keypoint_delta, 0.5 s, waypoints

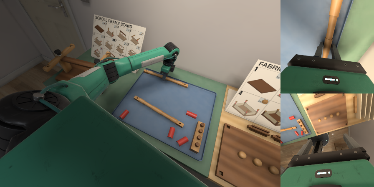R 499 262 61, 0 100 0, 80 0 -60, 110. L 167 628 612, -1 100 0, 46 1 89, 29. Base. Head 37 53. Camera 649, 0 80 60, 100 0 0

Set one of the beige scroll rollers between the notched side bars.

R500500500 L500501500486501474513501526 B500500500 E499500
